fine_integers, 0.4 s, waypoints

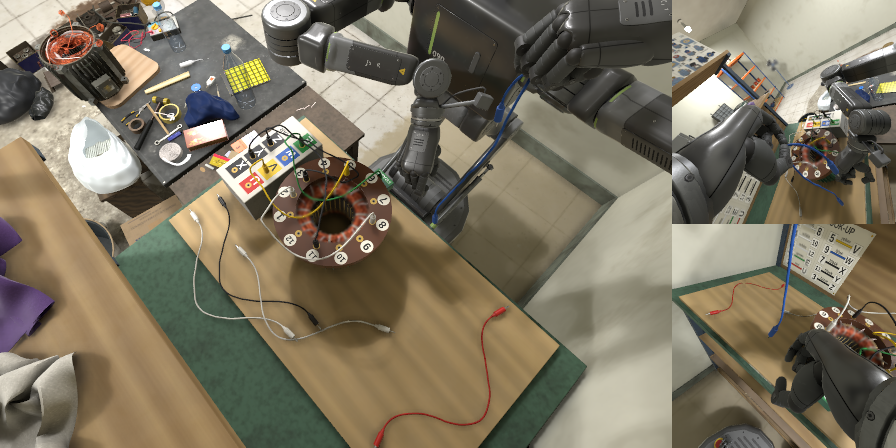R 302 153 153, -11 32 -94, 94 35 0, 14, tips 17 26 107, 17 68 107, 6 43 74, -10 40 66, -21 39 60. L 307 210 502, 20 -28 -94, -54 77 -34, 0, tips 18 -40 107, 19 -51 108, 6 -45 63, -10 -43 56, -22 -41 51. Base. Camera 687 294 832, -23 -29 -93, -74 67 -2
30157,15345,15312,-16269,-23343,-2881,1441,1700,2597,10663,1732,6753,10738,625,4324,7418,-970,4029,6609,-2143,3890,5950,30660,20998,50197,-8947,28586,-5005,0,1770,-3963,10720,1944,-5137,10830,639,-4468,6281,-1002,-4314,5574,-2175,-4143,5088,0,0,0

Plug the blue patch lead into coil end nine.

30146,15340,15298,-16271,-23343,-2873,1478,1693,2580,10663,1732,6753,10731,622,4341,7362,-978,4085,6545,-2123,3882,5951,30659,21000,50207,-8947,28587,-5005,0,1962,-5751,9499,2245,-3513,9621,639,-4447,6294,-1015,-4343,5552,-2134,-4143,5089,3,-5,1
